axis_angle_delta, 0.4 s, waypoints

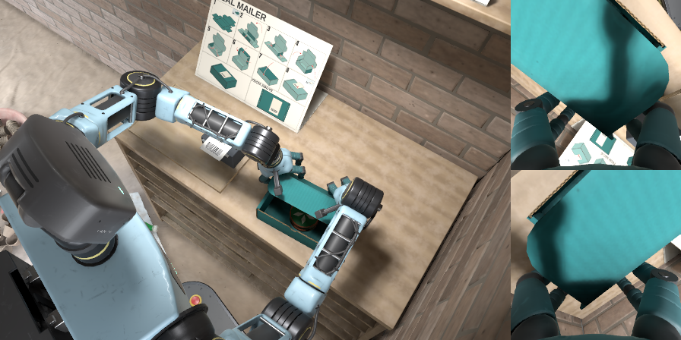R 566 -87 952, 23 26 -94, 24 92 31, 62, tips 18 -38 131, 19 40 131, -19 38 131, -19 -38 131. L 505 77 952, 34 -4 -94, -79 53 -31, 61, tips 18 38 131, 19 -39 131, -19 -38 131, -19 38 131. Base. Camera 117 -311 1989, 28 38 -88, 79 -61 -1

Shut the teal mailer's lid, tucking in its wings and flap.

right position: -0.6 -0.4 -4.0; rotation: -0.61 0.67 0.43 0.2; gripper: 5.8; thumb: 0.0 0.0 0.1; index: 0.0 -0.3 0.1; middle: 0.0 0.1 0.0; ring: 0.0 0.0 0.0
left position: -0.8 -0.2 -3.9; rotation: -0.53 0.60 -0.60 0.1; gripper: 5.9; thumb: 0.0 -0.1 0.0; index: 0.0 0.1 -0.1; middle: 0.0 0.1 0.0; ring: 0.0 0.0 0.0
base: 0.0 0.0 0.0
